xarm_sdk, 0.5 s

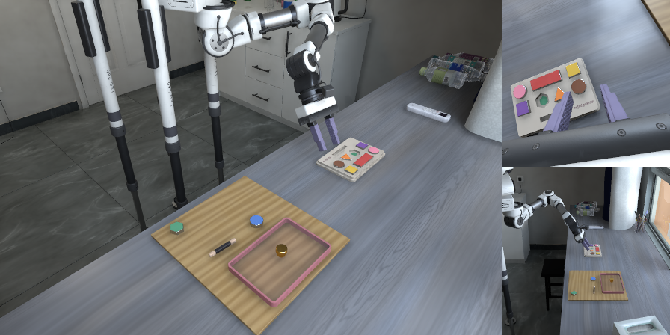R 699 -209 858, 52 -27 -81, -47 -88 -1, 44. Base. Camera 838 -1024 1362, -34 73 -59, 91 42 0
arm.set_servo_cartesian([699.3, -209.1, 858.1, -179.3, -35.5, -28.5])
arm.set_gripper_position(340)
base.move(0.0, 0.0, 0.0)

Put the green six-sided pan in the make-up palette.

arm.set_servo_cartesian([632.8, -317.4, 867.3, -179.6, -35.2, -36.1])
base.move(-0.2, 0.2, 0.0)
